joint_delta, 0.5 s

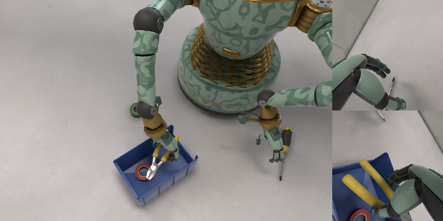R joints 107 8 15 74 16 -24 -99, 459 -122 151, 9 -23 -97, 23 95 -21, 45, tips 13 10 105, 19 68 105, 4 68 105. L joints 92 29 39 121 44 81 -20, 339 195 119, 1 -1 -100, -65 -76 0, 57, tips 13 -4 104, 18 -74 105, 3 -73 105. Torso joints 14. Camera 764 -18 944, -49 -15 -86, -32 95 1

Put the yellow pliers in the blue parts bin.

R218477543206477477456486t502531492i499479496m501489498 L500500500500500500500499t500500500i500500500m500500500
